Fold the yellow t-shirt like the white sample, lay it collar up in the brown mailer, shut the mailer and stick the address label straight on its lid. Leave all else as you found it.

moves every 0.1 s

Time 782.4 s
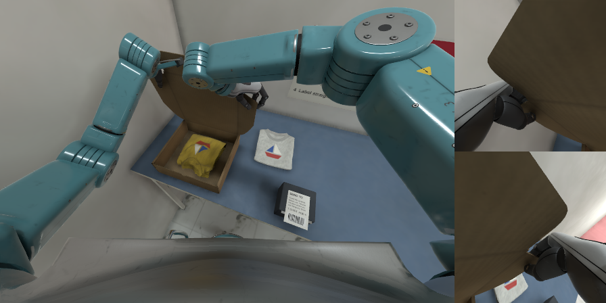C556 R518584351518597517594478527002t513548622i522557625m504573625e550528306 L439584380497597525553523418002t512451621i521442624m504427625e420579293

R498501500t509517492i499485493
Rm500491497 L503500500t509484493
R497501500
Ri498485494 Lt510484493
hold
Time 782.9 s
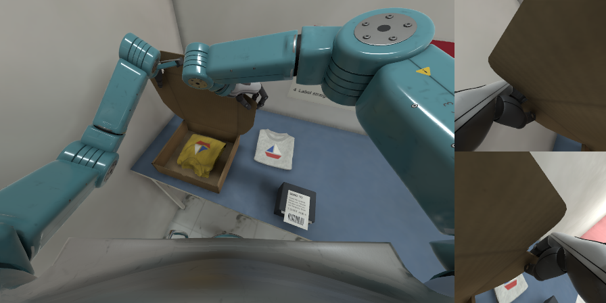C556 R518584351518597517594478527002t513549622i521557624m504573624e550528306 L439584381497597525553523418001t512450622i521442624m504427625e420579293

R498501499500500501500 L503500500499501499500
hold
R497501499500499502500 L503500499
Rt510516492 L502500499500500499500
L502500499500500498500t511484492
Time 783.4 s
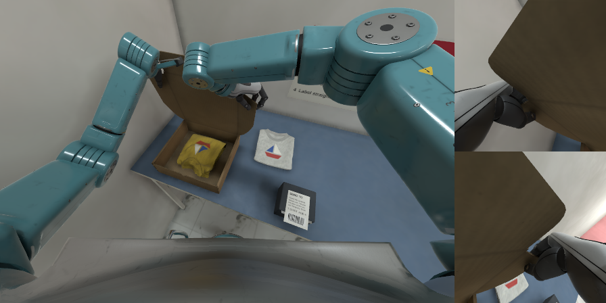C556 R518584350517597517594479527002t513549622i521558625m504573624e550528306 L439584380499597524553521418001t512450622i521442624m504427625e420579293

R497501500500500501500 L503500499
R497501499500500502500 L503500499499501499500
R496501499t511516492i499484493 L503500499499501499500
R496501499501499502500 L503499499499501498500
R496501499501499502500
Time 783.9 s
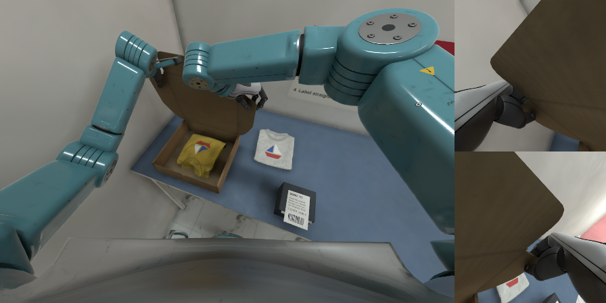C556 R518584350515597518594481527001t513549622i521558625m504572624e551528307 L438584380501597523553519418001t512450622i521442624m504427625e420579293

L504499499500501498500t512484492i499513495m500512496
R496501500500499502500 L504499499500501498500
R495501500501498503500t512515493 L504500498499501497500
R495500500501498503500
L505499499499502498500
